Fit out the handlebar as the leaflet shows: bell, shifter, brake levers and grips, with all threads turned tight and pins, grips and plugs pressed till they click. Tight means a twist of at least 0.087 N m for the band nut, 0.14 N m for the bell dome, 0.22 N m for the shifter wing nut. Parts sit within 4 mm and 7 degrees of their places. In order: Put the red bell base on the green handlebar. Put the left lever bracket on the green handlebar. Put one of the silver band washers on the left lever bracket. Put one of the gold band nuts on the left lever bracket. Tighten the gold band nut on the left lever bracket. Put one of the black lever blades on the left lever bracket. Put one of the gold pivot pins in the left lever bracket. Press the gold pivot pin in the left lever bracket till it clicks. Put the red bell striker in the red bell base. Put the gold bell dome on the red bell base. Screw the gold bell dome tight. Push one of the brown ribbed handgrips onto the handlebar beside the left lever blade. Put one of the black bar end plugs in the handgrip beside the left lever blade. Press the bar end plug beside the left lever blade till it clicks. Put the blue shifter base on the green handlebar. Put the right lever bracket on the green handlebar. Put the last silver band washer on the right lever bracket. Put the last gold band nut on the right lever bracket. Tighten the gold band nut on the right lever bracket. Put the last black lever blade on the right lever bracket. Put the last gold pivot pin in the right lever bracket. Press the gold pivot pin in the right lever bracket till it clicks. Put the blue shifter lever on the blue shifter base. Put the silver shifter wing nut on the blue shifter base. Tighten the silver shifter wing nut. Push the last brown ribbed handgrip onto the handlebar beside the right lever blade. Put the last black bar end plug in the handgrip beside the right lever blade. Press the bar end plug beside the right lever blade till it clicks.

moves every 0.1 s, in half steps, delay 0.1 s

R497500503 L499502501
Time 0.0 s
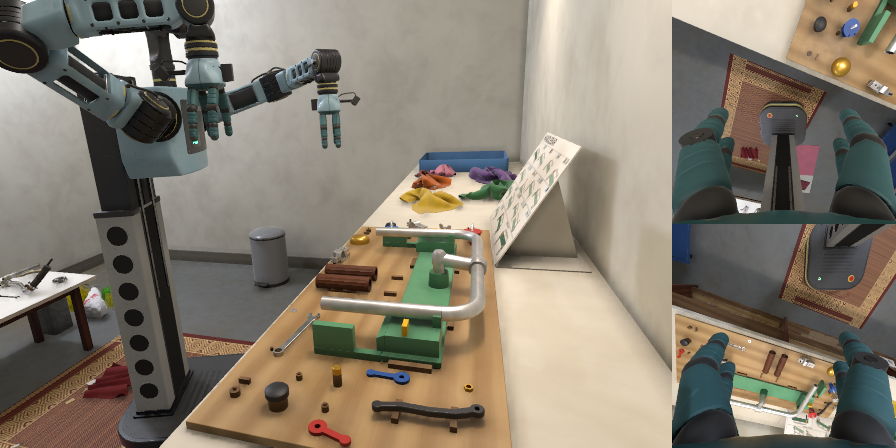C515 R440505460500600500496500600112t519434631i519566631m481566631r481434631e365460445 L496521560500600500503500400112t519566631i519434631m481434631r481566631e452477622

R499496501 L499496501
R499484501e500482500 L497484503e500482500
R499466501e500464500 L497464503e500464500
R497446503e500448500 L497446503e500446500
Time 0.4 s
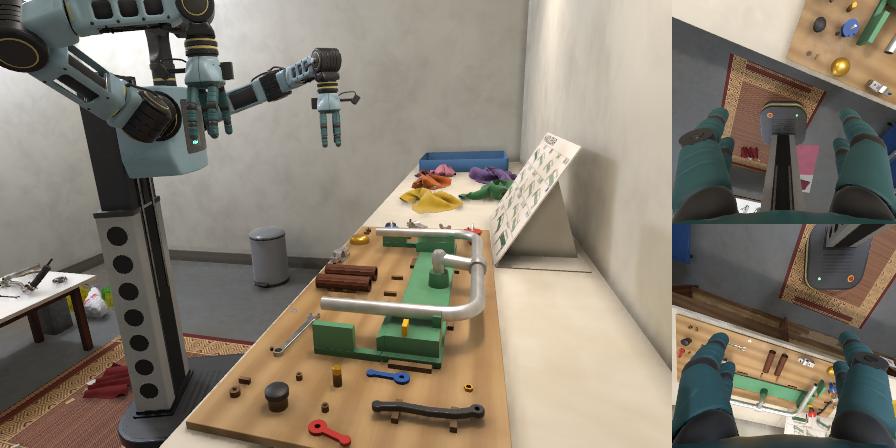C515 R440504460500600500496500600112t519434631i519566631m481566631r481434631e365460445 L496519560500600500503500400112t519566631i519434631m481434631r481566631e452476621

R497432503e501440501 L497434503e499438499
R497436503e501440501 L497436503e499438499
R497442503e501442501 L499440501e499440499
R497446503e500444500 L499444501e499444499
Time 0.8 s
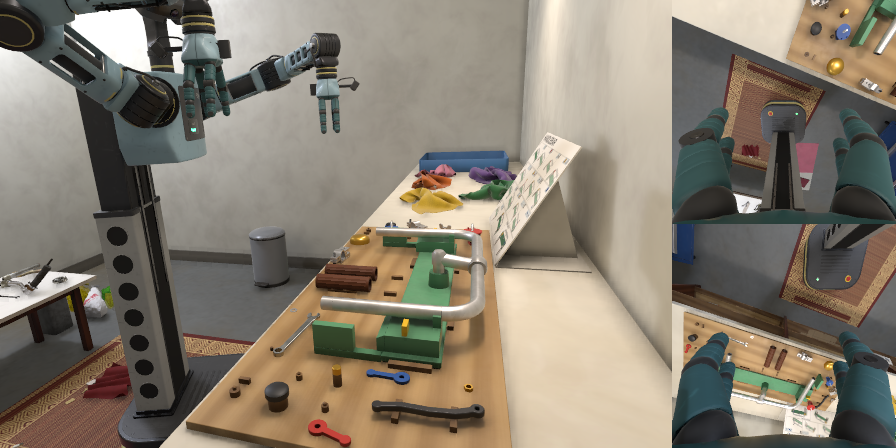C515 R440494460500600500496500600112t519434631i519566631m481566631r481434631e365451446 L496509560500600500503500400112t519566631i519434631m481434631r481566631e451467621

R499446501e500446500 L499446501e500444500
R499452501e500448500 L497454503e501448501
R497468503e499456499 L497468503e503458503
hold
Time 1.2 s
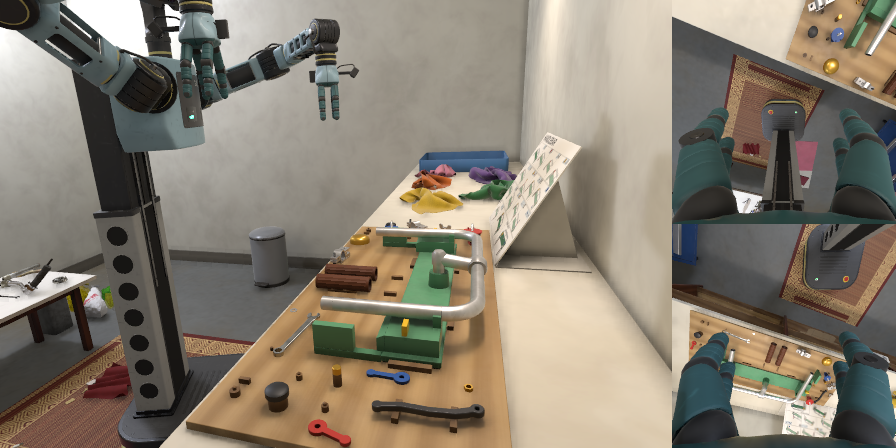C515 R440485460500600500496500600112t519434631i519566631m481566631r481434631e365443446 L496501560500600500503500400112t519566631i519434631m481434631r481566631e451459621

hold
R499498501
hold
hold
hold
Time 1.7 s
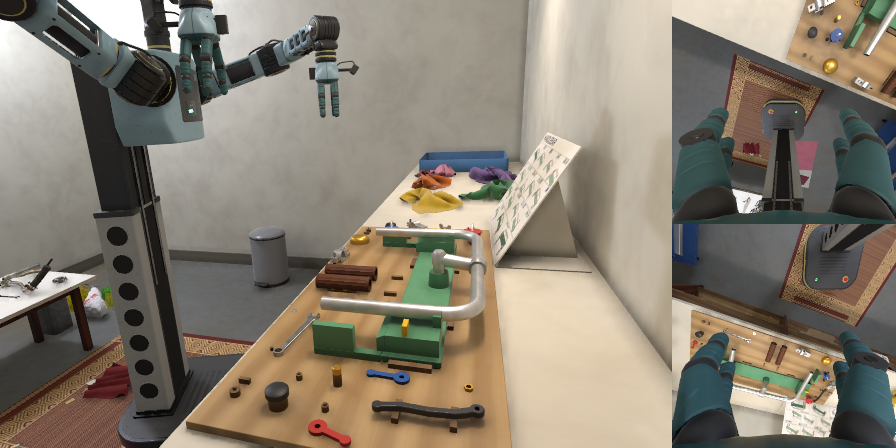C515 R440484460500600500496500600112t519434631i519566631m481566631r481434631e365439445 L496500560500600500503500400112t519566631i519434631m481434631r481566631e452456622

hold
R499504499501494499500
R502512496503484497500
R508524490507468496500
R513538485510448493500e511546468
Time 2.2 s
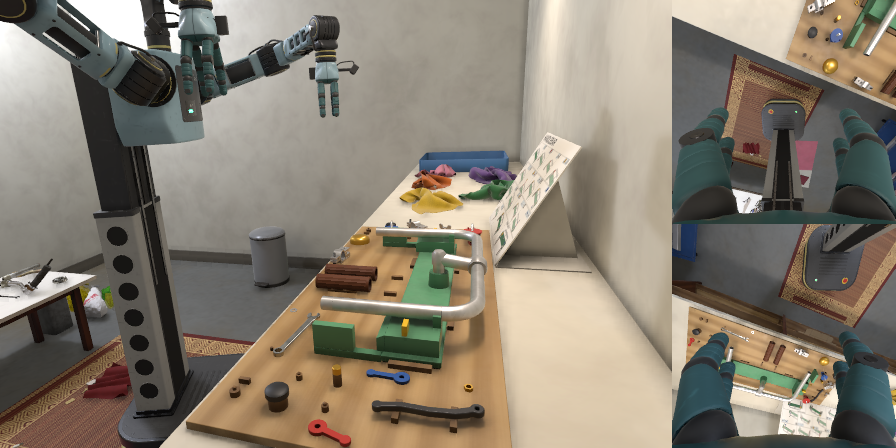C515 R440485459501600501491499600112t519434631i519566631m481566631r481434631e365440445 L496499560500600500503500400112t519566631i519434631m481434631r481566631e452456622

R522552483513428494500e519562458
R530568486513408491500e529576452
R538582495513390488500e542586451
R549592506512372484500e553592451
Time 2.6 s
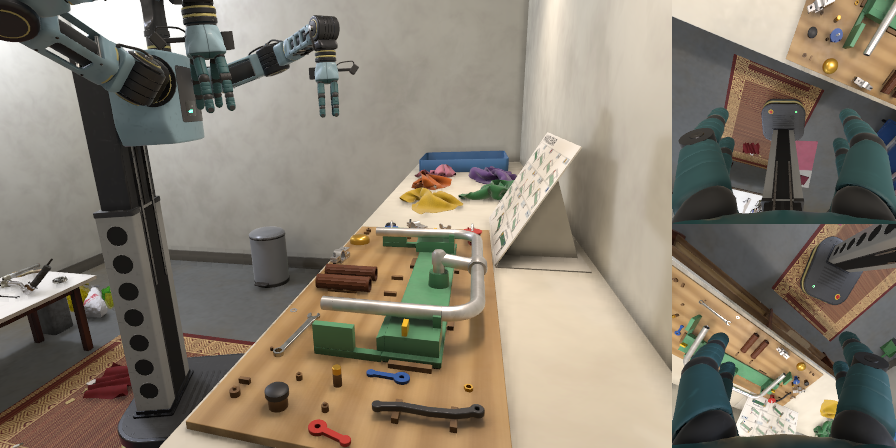C515 R444493457502600510453493588112t519434631i519566631m481566631r481434631e367449439 L496499560500600500503500400112t519566631i519434631m481434631r481566631e452456622

R557598521509358481500e567596455
R563602537505346479500e581592461
R567600550501338477500e595584470
R568594560495334477500e604570481
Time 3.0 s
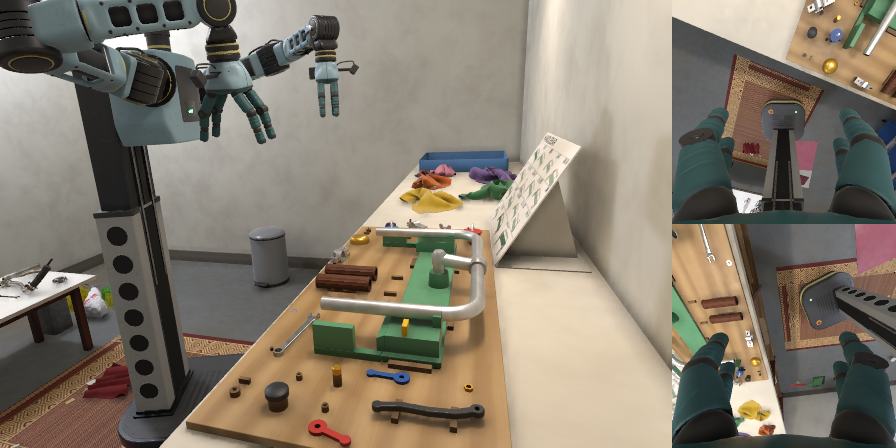C515 R453509460501598517405496530112t519434631i519566631m481566631r481434631e377463432 L496499560500600500503500400112t519566631i519434631m481434631r481566631e452456622

R568586565491336478500e608554491
R564576567487342480500
R555564563484352482500
R547552557484366485500e587516512 Le500502497
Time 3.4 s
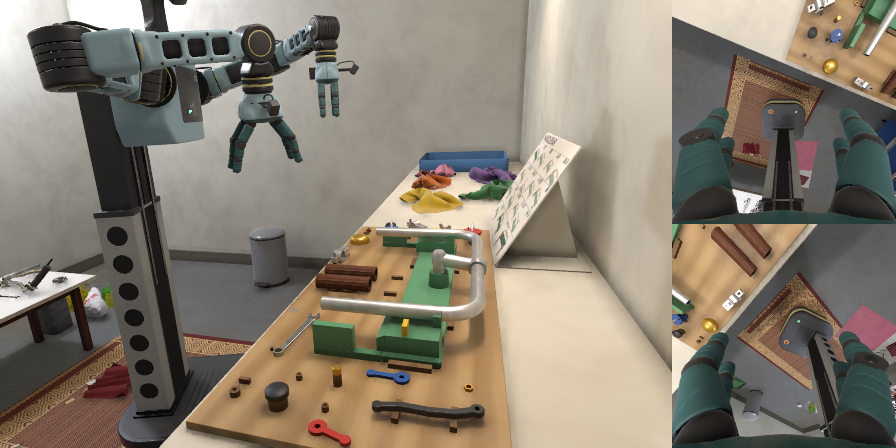C515 R464522469498599513417505444112t519434631i519566631m481566631r481434631e394473429 L496500560500600500503500400112t519566631i519434631m481434631r481566631e452456622

R538540547484384488500e574506513
R531528534485408489500e557500512
R522520524488434492500e542498510
R512512516492460497500e527498505
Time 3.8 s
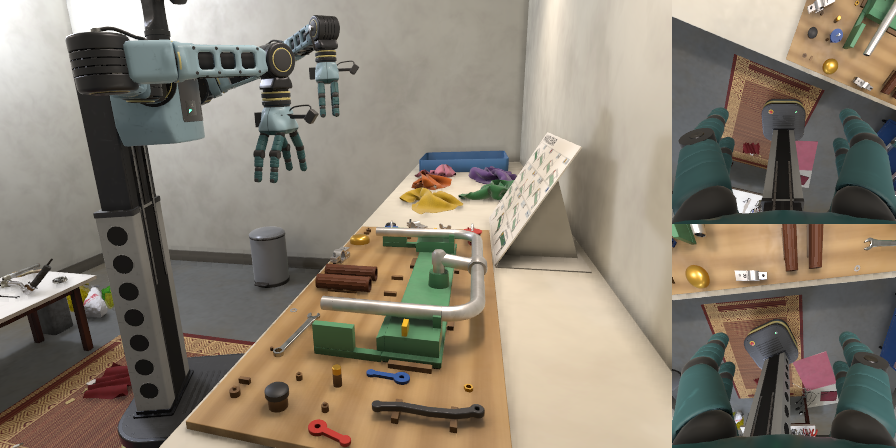C515 R470529476499600503465502406112t519434631i519566631m481566631r481434631e406475431 L496499560500600500503500400112t519566631i519434631m481434631r481566631e452456622

R505506509496480498500
hold
hold
hold
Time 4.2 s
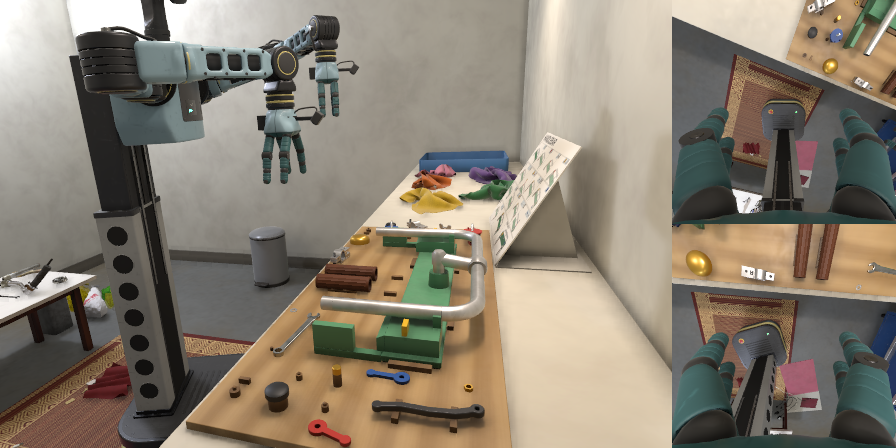C515 R472530477500600500477500403112t519434631i519566631m481566631r481434631e410475432 L496499560500600500503500400112t519566631i519434631m481434631r481566631e452456622

hold
hold
hold
R496500504
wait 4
B501499499
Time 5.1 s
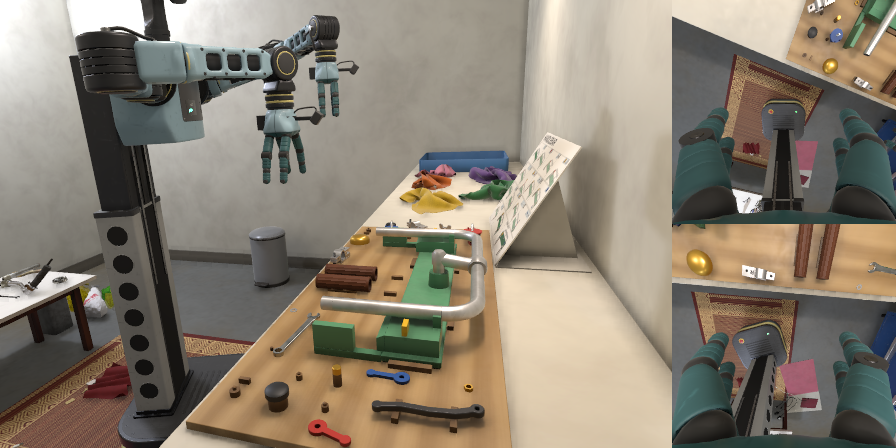C515 R472529477500600500477500403112t519434631i519566631m481566631r481434631e410475432 L496499560500600500503500400112t519566631i519434631m481434631r481566631e452456622

B506493495
B512485490
B519478484
L503504492 B525470479
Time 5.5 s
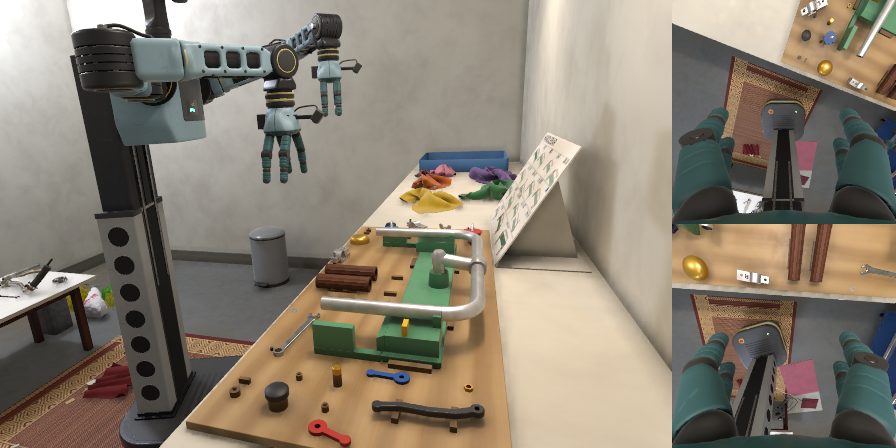C515 R473529472500600500475500403112t519434631i519566631m481566631r481434631e411475429 L499499555500600500501500400112t519566631i519434631m481434631r481566631e455456618

B530463474
R499504499 B534458470
B538454467
B540450465
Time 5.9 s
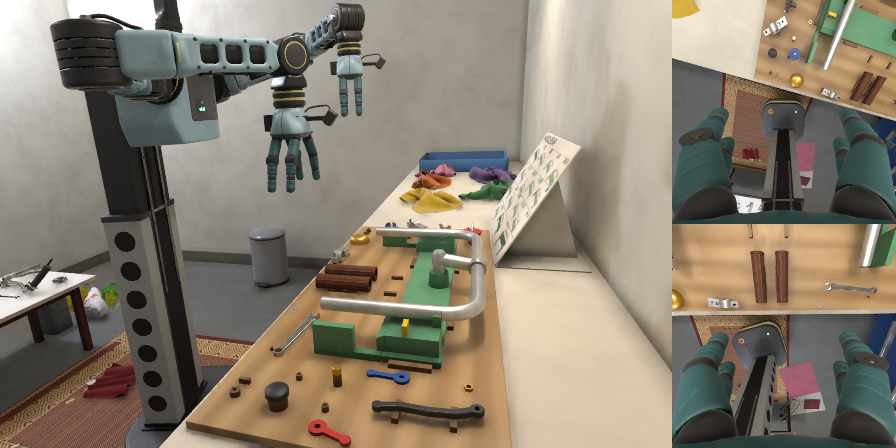C515 R480529447500600500467500405112t519434631i519566631m481566631r481434631e414475411 L513499527500600500493500400112t519566631i519434631m481434631r481566631e473456596

B541447464
B542447463
B542448463
B540450465
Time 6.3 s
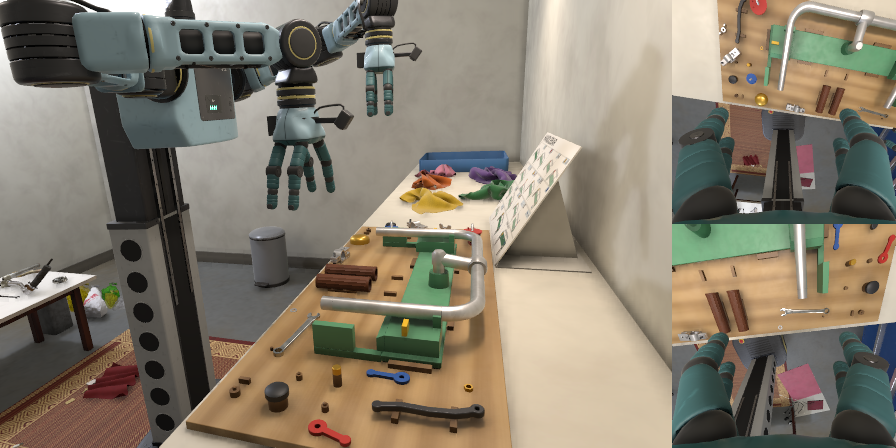C515 R486530413500600500457500410112t519434631i519566631m481566631r481434631e416475385 L528500488500600500482500402112t519566631i519434631m481434631r481566631e494456563

B537454468
B534458471
B530464474
B524471479
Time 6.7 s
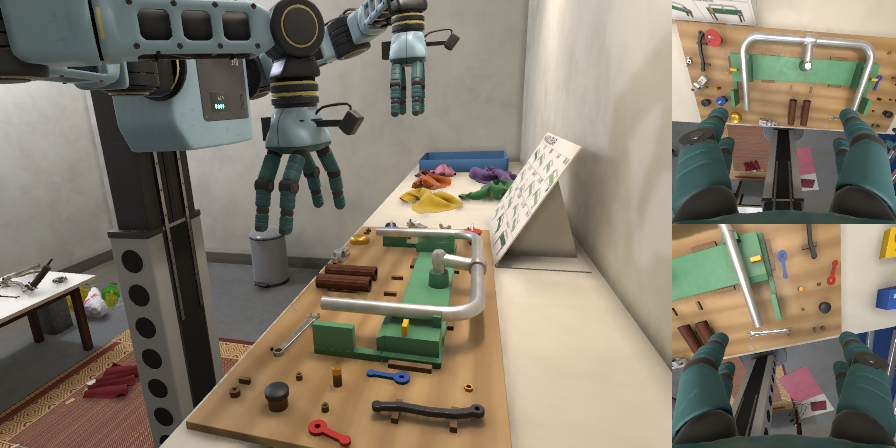C515 R487530383500600500449500414112t519434631i519566631m481566631r481434631e415475361 L536499454500600501473501404112t519566631i519434631m481434631r481566631e511456530

B518478484
B512486490
B505494496
hold
